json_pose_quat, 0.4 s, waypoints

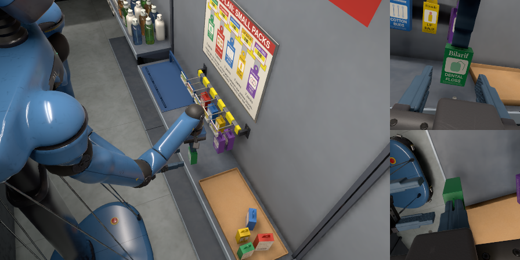R 513 32 931, 0 0 -100, 99 -11 0, 2. L 451 40 882, 99 -11 0, -11 -99 0, 67. Base. Camera 177 -697 1988, 28 59 -76, 93 -38 4
{"right": {"position": [0.513, 0.032, 0.931], "rotation": [0.001, 0.745, 0.667, 0.001], "gripper": 0.002}, "left": {"position": [0.451, 0.040, 0.882], "rotation": [0.039, 0.708, -0.036, 0.704], "gripper": 0.067}, "base": [0.000, 0.000, 0.000]}

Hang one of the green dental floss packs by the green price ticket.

{"right": {"gripper": 0.000}, "left": {"position": [0.508, 0.032, 0.883], "rotation": [0.038, 0.703, -0.037, 0.709]}}
